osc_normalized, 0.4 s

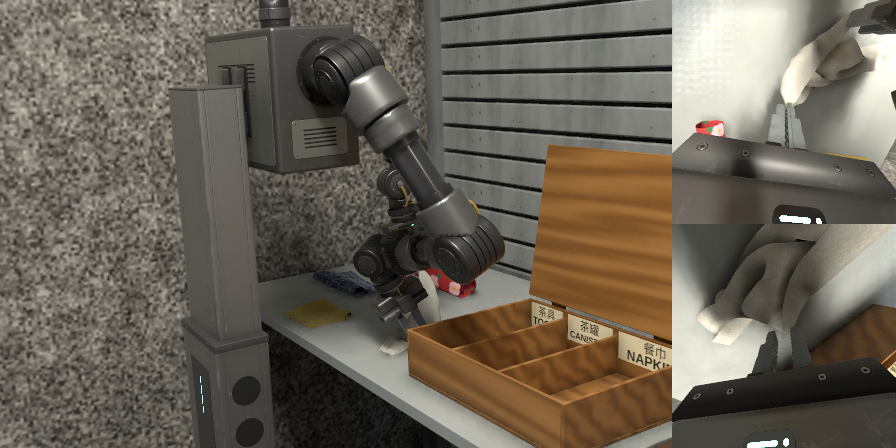R 275 -149 40, 42 -15 -90, 89 -15 44, 19. L 370 -14 147, 19 -13 -97, -97 13 -20, 2. Base. Camera -636 -1492 639, 46 86 -21, 87 -48 -6

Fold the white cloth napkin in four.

[0.027, -0.010, -0.077, 0.000, 0.000, 0.000, 0.65, 0.000, 0.000, 0.000, 0.000, 0.000, 0.000, 1.00, 0.000, 0.000, 0.000]
